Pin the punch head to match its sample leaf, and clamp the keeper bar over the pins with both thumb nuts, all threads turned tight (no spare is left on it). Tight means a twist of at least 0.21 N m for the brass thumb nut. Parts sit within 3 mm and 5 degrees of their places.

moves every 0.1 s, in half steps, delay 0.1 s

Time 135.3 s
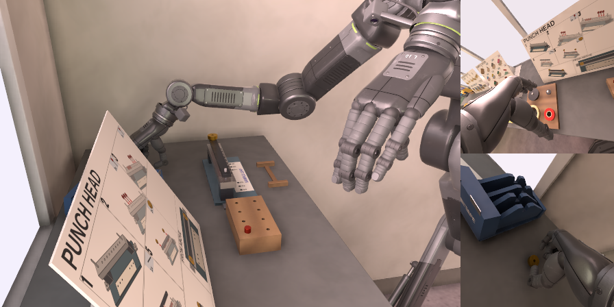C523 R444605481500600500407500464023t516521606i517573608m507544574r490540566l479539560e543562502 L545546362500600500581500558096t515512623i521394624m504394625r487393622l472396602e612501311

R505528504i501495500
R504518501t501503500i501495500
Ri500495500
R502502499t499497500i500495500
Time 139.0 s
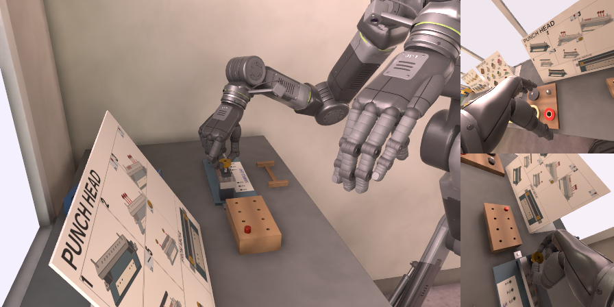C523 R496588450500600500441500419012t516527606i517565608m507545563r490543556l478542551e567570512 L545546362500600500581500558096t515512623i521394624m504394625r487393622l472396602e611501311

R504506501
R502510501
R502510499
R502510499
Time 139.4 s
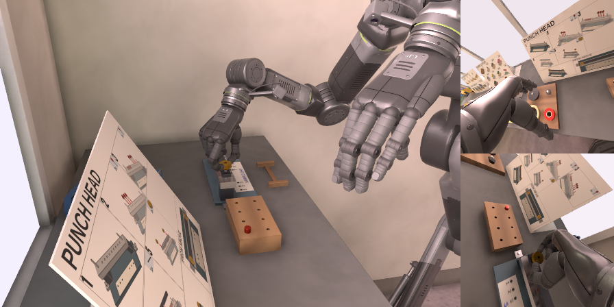C523 R496590451500600500441500419012t516527606i517565608m507545563r490543556l478542551e568570512 L545546362500600500581500558096t515512623i521394624m504394625r487393622l472396602e611501311

R502508499
hold
Rt500503499i501493497
Rt501504499i502492497
Rt501505498i502491496
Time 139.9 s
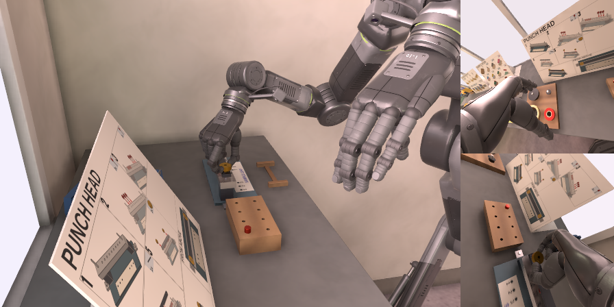C523 R496591451500600499441499419012t516527607i518565608m507545563r490543556l478542551e568570512 L545546362500600500581500558096t515512623i521394624m504394625r487393622l472396602e611501311

R502500499502510499500t501506497i502490496m500500499
R502502499502550499500t500507497i501489495e527528466
R501502498502594499500
R502502499500624500500i502490496
R501500498500632500500
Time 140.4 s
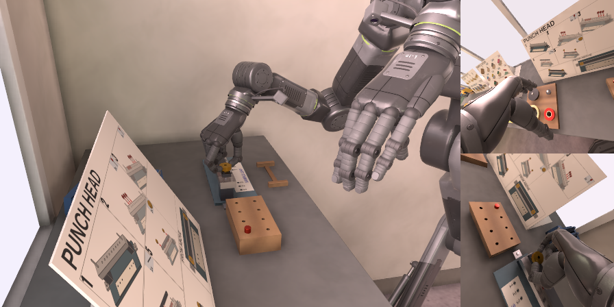C523 R496591451500600500416501446012t517527607i518565607m507545562r490543556l478542551e574577502 L545546362500600500581500558096t515512623i521394624m504394625r487393622l472396602e611501311

R501502498500632500500
R501500498500622500500e498526391
R501500496502580501500
R501500498502538501500
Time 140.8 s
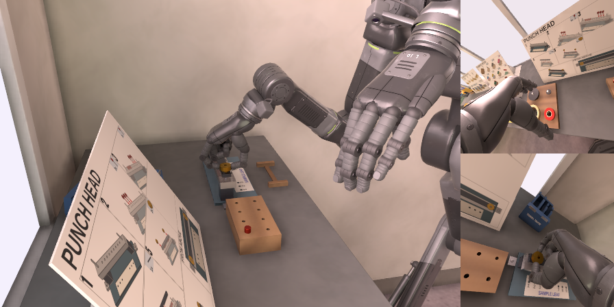C523 R496591451500600499403500523012t516527607i518565608m507545562r490543556l478542551e576582483 L545546362500600500581500558096t515512623i521394624m504394625r487393622l472396602e611501311

hold
hold
Rt502507497
Rt501504498i500495498
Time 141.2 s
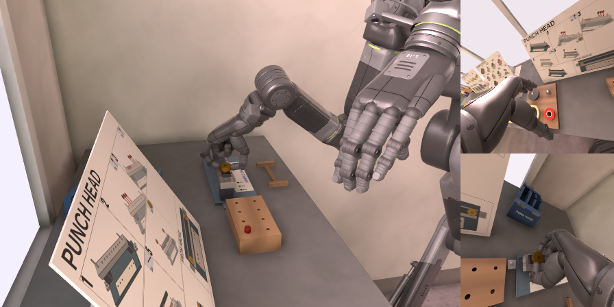C523 R496591451500600500405500531012t516527607i518565608m507545562r490543556l478542551e576583482 L545546362500600500581500558096t515512623i521394624m504394625r487393622l472396602e611501311

Rt499500500i500500501
Rt499499500i500501500
Rt499498500i500502500
Rt500497500i500502499
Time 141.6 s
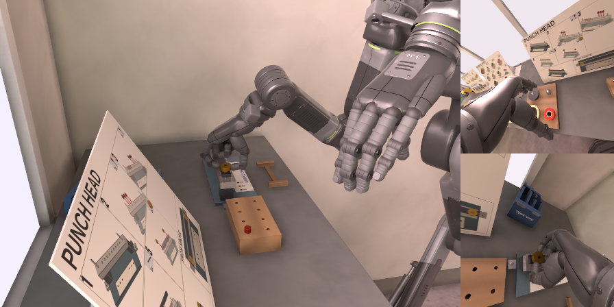C523 R496591451500600500405500531014t515526607i518566608m507545562r490543556l478542551e575583482 L545546362500600500581500558096t515512623i521394624m504394625r487393622l472396602e611501311

Rt500497500i500502500
hold
Rt501500500i500502500m500499503r500499502l500499502
R505496512500498500500i499501500m500499506r500499504l501498503
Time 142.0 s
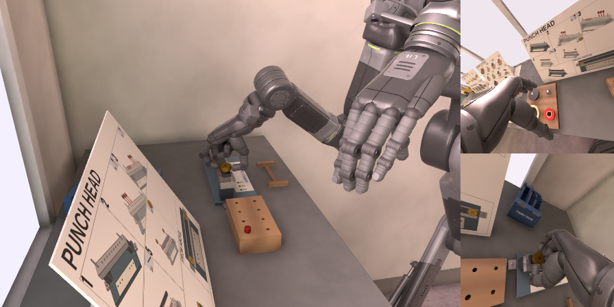C523 R496591451500600500405500531018t515523607i518569608m507544563r490543556l478542551e575583482 L545546362500600500581500558096t515512623i521394624m504394625r487393622l472396602e611501311

R511494532500496500500t501501500i499501500m500500507r500497505l501498506e511496534
R503494540500494500500t501501500m500500506r500499506l500500504
R482496532500494500500m500500505l500500503
R474498503500492500500m500500504r500501503l500500502
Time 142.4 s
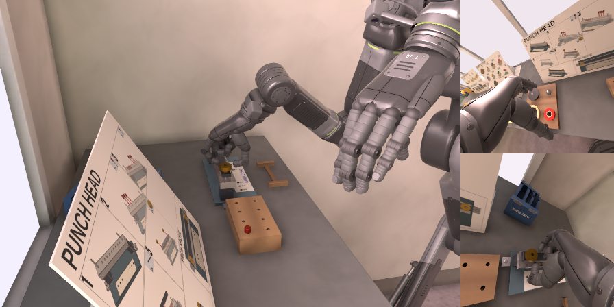C523 R496590457500600500404500528017t516524607i517570608m507544572r490541563l478540557e576582487 L545546362500600500581500558096t515512623i521394624m504394625r487393622l472396602e611501311

R482498470500492500500r500500502
R489498447500492500500l500500501
R484498435499492502500t504500500r500499501
R500500437499492502500t508500500l500499501
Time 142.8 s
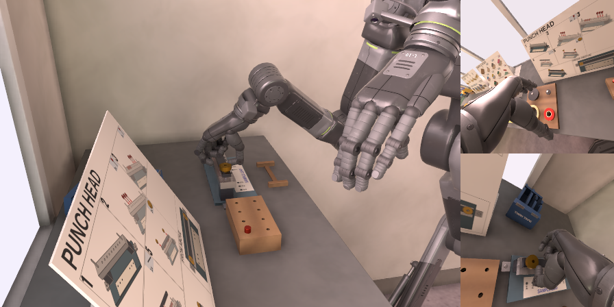C523 R493590453501600501403500524018t503524607i517570608m507544574r490540565l478540558e572581485 L546545363500600500581500558096t515512623i521394624m504394625r487393622l472396602e611501312

R533500443498494501500t514501499
R541502473500494500500t517504497
R530500519501494498500t507502499
R516498553500494500500t501500500l501500500
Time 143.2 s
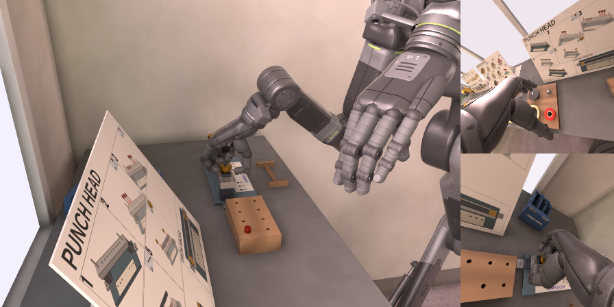C523 R498591446500600500402500518017t519525606i517570608m507544574r490540566l478539559e576582484 L545546361500600500581500558096t515512623i521394624m504394625r487393622l472396602e612501311

R517498563500494500500t498500501
R502500557500494500500
R467500536500494500500i500495498
R449498502500494500500i500497499
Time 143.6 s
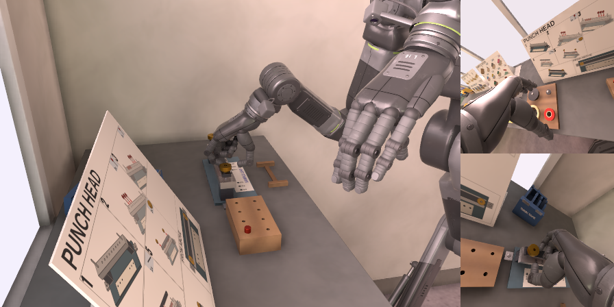C523 R498591456500600500401500514017t517525607i517570608m507544574r490540566l479539559e578581491 L545545362500600500581500558096t515512623i521394624m504394625r487393622l472396602e611501311

R468496468500494500500i500499500e462496489
R489498445500492500500i500500501
R490498435499492502500
R505500439499492502500t508501500
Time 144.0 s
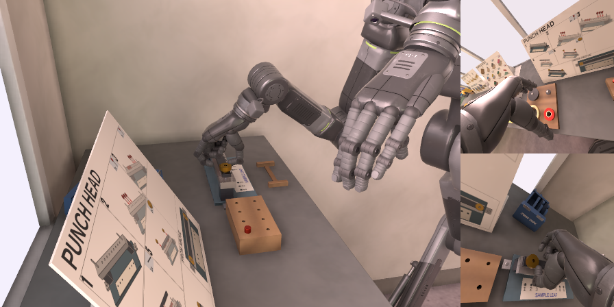C523 R493590452501600501401500510018t504523607i517569608m507544574r490540566l479539559e572581489 L545545363500600500581500558096t515512623i521394624m504394625r487393622l472396602e611501312

R538502449498494501500t515502499
R540502483500494500500t515505497
R528500525501494498500t505501499
R509496555500494500500t499500500
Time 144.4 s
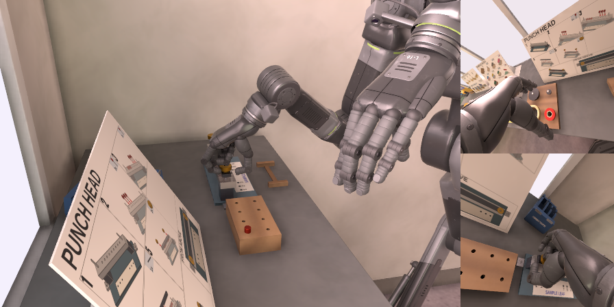C523 R499591447500600500400500505016t520525606i517569608m507544574r490540566l479539559e576581489 L545546361500600500581500558096t515512623i521394624m504394625r487393622l472396602e612501311

R511498564500494500500
R494500555500494500500
R462500531500492500500i500496498
R451498496500492500500
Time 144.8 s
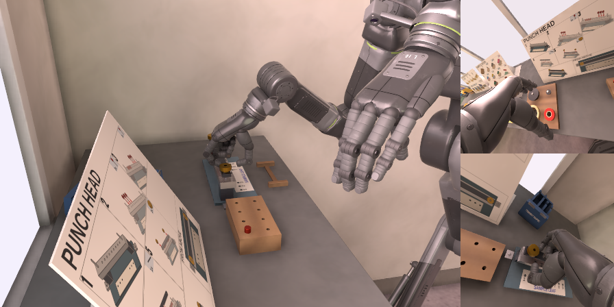C523 R497591456500600500400500501017t518525606i517570608m507544574r490540566l479539559e577580496 L545545362500600500581500558096t515512623i521394624m504394625r487393622l472396602e611501311

R473496465500494500500
R498498443500494500500
R499498433499494502500
R516498438499492502500t508502500
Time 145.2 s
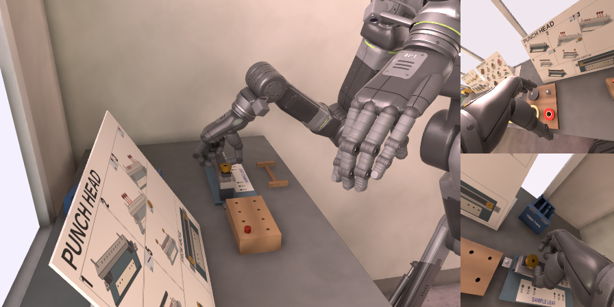C523 R493590451501600501400501496020t505521607i517569607m507544574r490540566l479539559e572580493 L545545363500600500581500558096t515512623i521394624m504394625r487393622l472396602e611501312

R544502457498492501500t514504499
R543502496500494500500t510506497
R524500532500494500500t502501499
R503498555500494500500t498500500
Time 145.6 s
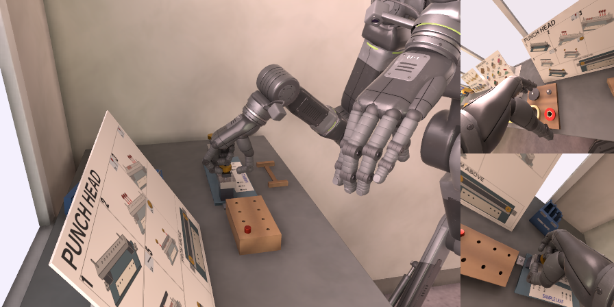C523 R499591447500600500400500491016t520525606i517569607m507544574r490540566l479539559e577580494 L545546361500600500581500558096t515512623i521394624m504394625r487393622l472396602e611501311

R500498563500494500500t497499501
R487500552501494498500
R458498523500494500500
R451496488500494500500i500498500
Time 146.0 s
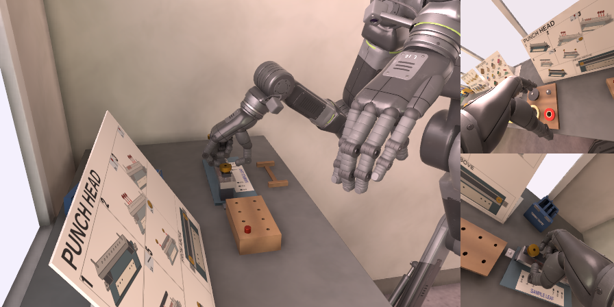C523 R496591456500600500401500487017t517525607i517570607m507544574r490540566l479539559e577578500 L545545362500600500581500558096t515512623i521394624m504394625r487393622l472396602e611501311

R478498460500494500500
R504500445500492500500
R509500434499492502500
R523500442500492500500t508501500e496504484
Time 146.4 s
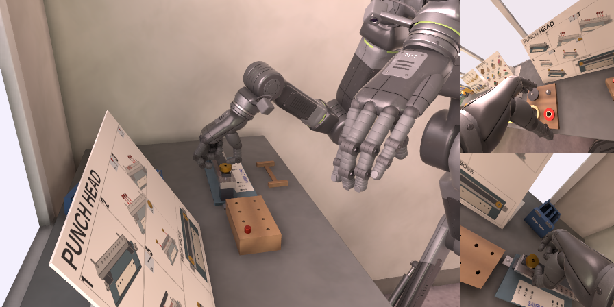C523 R493591451500600501401500483019t504522607i517569608m507544574r490540566l479539559e572578497 L545545363500600500581500558096t515512623i521394624m504394625r487393622l472396602e611501312

R551502461498494499500
R542502498500494500500t512505497i500501500
R520500533500494500500t504501499
R494498555500494500500t500499500
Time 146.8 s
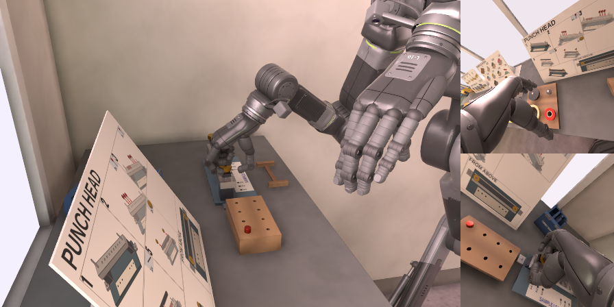C523 R500591447500600500402500478016t519525606i517570608m507544574r490540566l479539559e576578499 L545546361500600500581500558096t515512623i521394624m504394625r487393622l472396602e612501311

R492498562500494500500t498499500
R480500548500494500500t498500500
R455500518500492500500i500495499
R453496482500492500500
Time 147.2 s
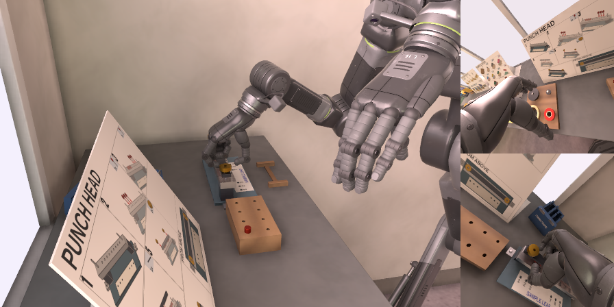C523 R495591456500600500404500474017t517524606i517570608m507544574r490540566l479539559e575576505 L545545362500600500581500558096t515512623i521394624m504394625r487393622l472396602e611501311

R483496458500494500500i500499500
R512498443500494500500
R517498434499492502500i500501500
R531500444498492499500
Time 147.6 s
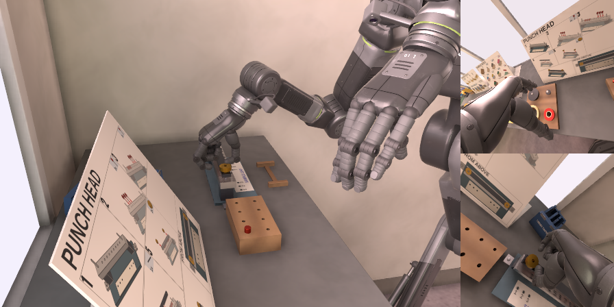C523 R493591451500600501405500470017t504524606i517569607m507544574r490540566l479539559e571576502 L545545363500600500581500558096t515512623i521394624m504394625r487393622l472396602e611501311

R558500467498492499500t515501500
R549502498500494500500t518504498
R513500533502494501500t505501499
R484500554500494500500t499500500
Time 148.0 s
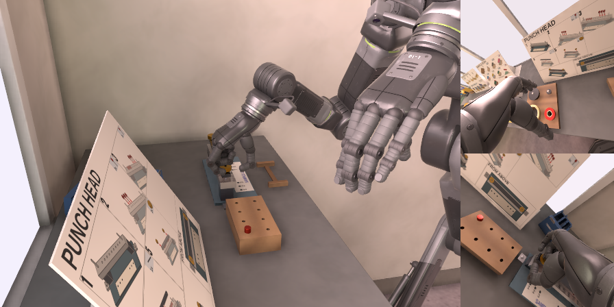C523 R500591448500600501406500465017t520525606i517570607m507544574r490540566l479539559e575576504 L546546361500600500581500558096t515512623i521394624m504394625r487393622l472396602e612501311

R482500561498494499500
R473502548500494500500
R453500511500494500500i500496499
R457496475500494500500i500498500
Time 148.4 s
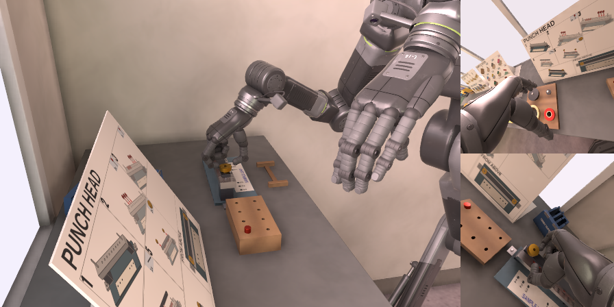C523 R494591456500600500408500461017t517524606i517570607m507544574r490540566l479539559e574573509 L545545362500600500581500558096t515512623i521394624m504394625r487393622l472396602e611501311

R488496455500494500500
R520498447500492500500
R525498436499492502500
R520500439
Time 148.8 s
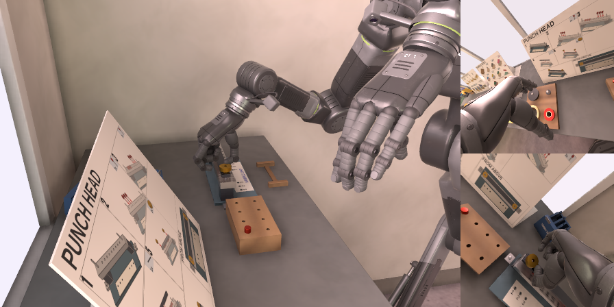C523 R493591450500600501410500457019t505522607i517569608m507544574r490540566l479539559e569574506 L545545363500600500581500558096t515512623i521394624m504394625r487393622l472396602e611501311

Rt511503499
R496500472499500502500t511506497
Rt504503499
Rt501500500
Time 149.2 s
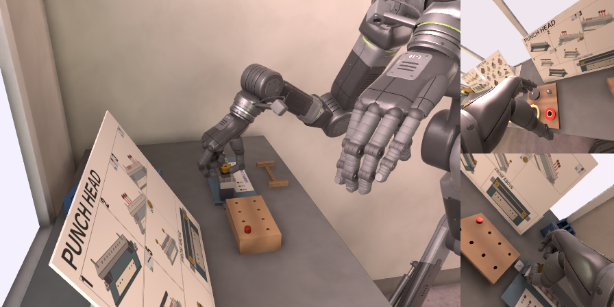C523 R494591443500600500411500455016t519525606i517569608m507544574r490540566l479539559e568575503 L545546361500600500581500558096t515512623i521394624m504394625r487393622l472396602e612501311

Rt498499500
hold
R504496501
R505498504
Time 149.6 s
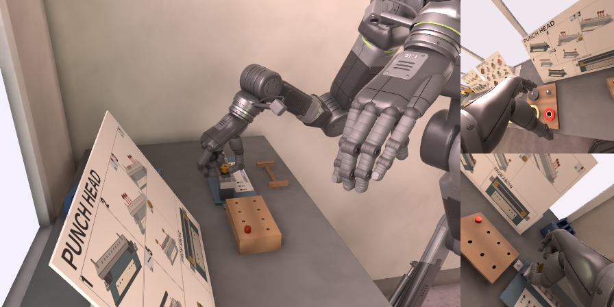C523 R495591444500600500411500455017t518524606i517569608m507544574r490540566l479539559e569575503 L545546362500600500581500558096t515512623i521394624m504394625r487393622l472396602e611501311

hold
hold
hold
R531498515501498498500
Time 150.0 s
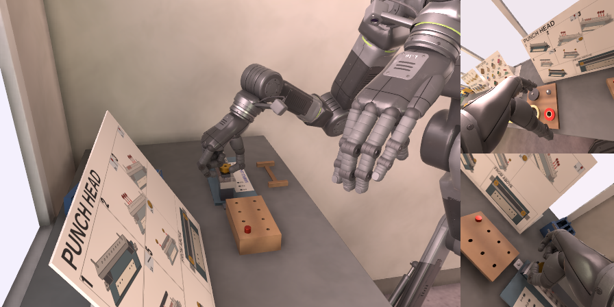C523 R495591445500600500411500455017t518524606i517569608m507544574r490540566l479539559e569575504 L545546362500600500581500558096t515512623i521394624m504394625r487393622l472396602e611501311

R552498528501496498500
R536498540500494500500
R498496543499492502500
R475498551500492500500
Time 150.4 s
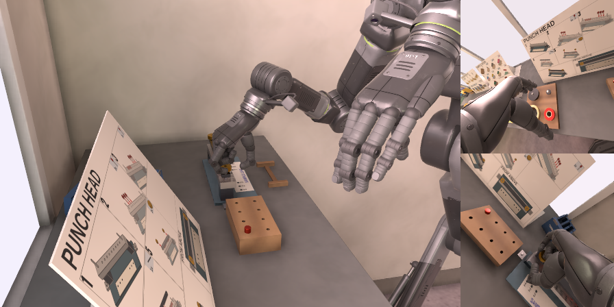C523 R501591449500600499413500451018t518524606i518571608m507544574r490540566l479539559e575573510 L546546362500600500581500558096t515512623i521394624m504394625r487393622l472396602e612501311

R467500561502494501500
R457502531501494498500i499494498
R450500492500494500500i500494498
R472496461500494500500i500499499
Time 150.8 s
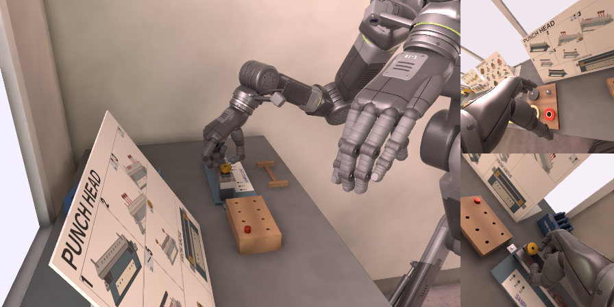C523 R493591456500600500415500448017t517524606i517569607m507544574r490540566l479539559e570570513 L545545363500600500581500558096t515512623i521394624m504394625r487393622l472396602e611501311

R510498453500494500500
R532498447500494500500i500501500
R535498444498492499500i500501501
R547498466498492499500
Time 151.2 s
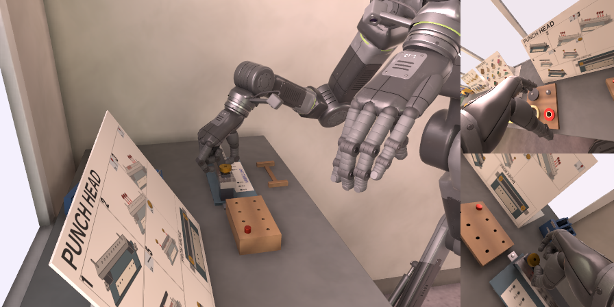C523 R496591449501600500417501444020t512521608i517569607m507544574r490540566l479539559e568571510 L545545363500600500581500558096t515512623i521394624m504394625r487393622l472396602e611501311

R549498504499494502500t507504499
R527500537502494501500t502502500
R491500545500494500500t500501500
R469498549500494500500t499499500
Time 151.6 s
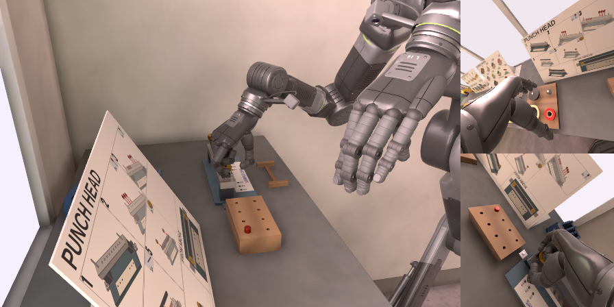C523 R501591450500600499420500440017t518525606i518571608m507544574r490540566l479539559e573570515 L545546361500600500581500558096t515512623i521394624m504394625r487393622l472396602e612501311

R461500555502494501500
R455502524500494500500i499494498
R451500483500494500500t499500500i500493498
R477496456500494500500i500498499
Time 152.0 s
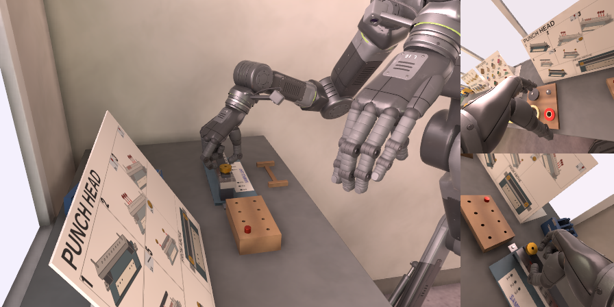C523 R492591455500600500422500437017t517524606i517569607m507544574r490540566l479539559e568567516 L545545363500600500581500558096t515512623i521394624m504394625r487393622l472396602e611501311

R516496453500492500500i500501500
R539498451500492500500e509516482
R544498450498492499500t504501500
R551500475498494499500
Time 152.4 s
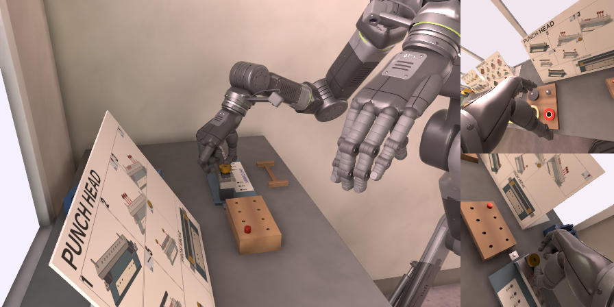C523 R496591449501600500426501433020t511521608i517570607m507544574r490540566l479539559e567569513 L545545363500600500581500558096t515512623i521394624m504394625r487393622l472396602e611501311

R549500510499494502500t508504498
R520500539502494501500t503502499
R484500541500492500500t500500499
R462498545500494500500t499499500
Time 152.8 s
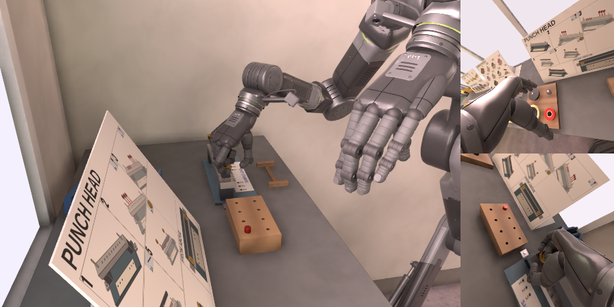C523 R501591450500600499429500429017t518525606i518571608m507544574r490540566l479539559e571567518 L545546362500600500581500558096t515512623i521394624m504394625r487393622l472396602e612501311

R456500550502496501500
R453502519501494498500i499494499
R455500476t499500500i500494499
R484496454500492500500i500498500
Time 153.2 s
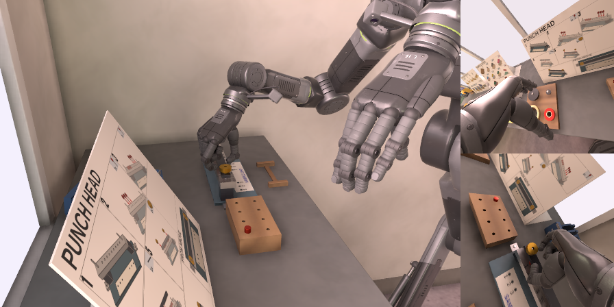C523 R492592455501600500432500427017t517524606i517569608m507544574r490540566l479539559e565564519 L545546362500600500581500558096t515512623i521394624m504394625r487393622l472396602e611501311

R522496454i500501500
R544498457499492502500i500501500
R550498456498492499500t504501500
R558500481498492499500
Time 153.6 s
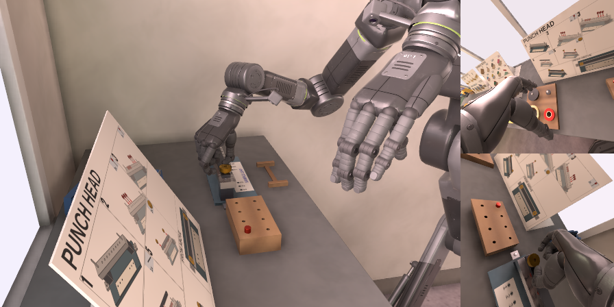C523 R496591449500600501435501424020t510521608i517570608m507544574r490540566l479539559e565565517 L545545363500600500581500558096t515512623i521394624m504394625r487393622l472396602e611501311

R552500515498494499500t510504498
R515498540500494500500t504502499
R477498535500494500500t501500500e497488516
R463500514500494500500t498499500
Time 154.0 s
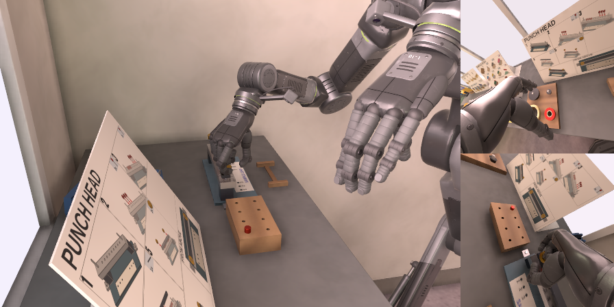C523 R501591451501600499439500420016t519525606i518569607m507544574r490540566l479539559e569564521 L546546361500600500581500558096t515512623i521394624m504394625r487393622l472396602e612501311

R465500500502496501500
R480502498502496501500
R493500496500498500500i499498500
Ri500499500
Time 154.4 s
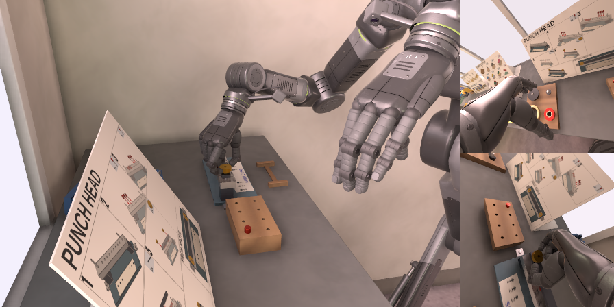C523 R496592452500600500441500419017t517524606i517570608m507544574r490540566l479539559e565563520 L545546362500600500581500558096t515512623i521394624m504394625r487393622l472396602e611501311

hold
hold
hold
hold
